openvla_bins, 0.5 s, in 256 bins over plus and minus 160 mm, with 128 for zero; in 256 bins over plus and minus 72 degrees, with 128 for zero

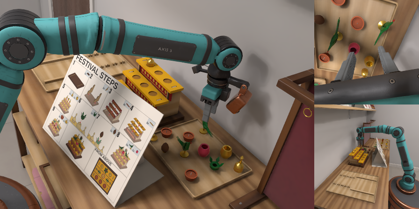R 173 31 1089, -10 80 59, 53 -46 72, 47. Base. Camera 1543, 10 -80 -59

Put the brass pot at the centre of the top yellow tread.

170 171 117 127 135 133 109 128 128 128
